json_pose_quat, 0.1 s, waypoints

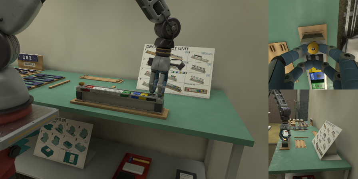R 629 -417 99, 0 7 -100, -100 8 0, 18, tips 18 -17 146, 18 17 147, -18 5 142, -18 -6 142. Base. Camera -63 -524 322, 91 27 -30, 30 -95 4
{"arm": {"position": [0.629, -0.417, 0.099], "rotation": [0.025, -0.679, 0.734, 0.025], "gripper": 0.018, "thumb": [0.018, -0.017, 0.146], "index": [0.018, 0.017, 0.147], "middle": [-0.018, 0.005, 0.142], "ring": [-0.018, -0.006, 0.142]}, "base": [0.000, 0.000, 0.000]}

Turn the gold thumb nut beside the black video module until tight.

{"arm": {"position": [0.639, -0.421, 0.099], "rotation": [0.031, -0.429, 0.903, 0.016], "gripper": 0.005, "thumb": [0.019, 0.001, 0.138], "index": [0.019, -0.009, 0.135], "middle": [-0.018, -0.007, 0.135], "ring": [-0.018, 0.006, 0.136]}, "base": [0.000, -0.001, 0.000]}
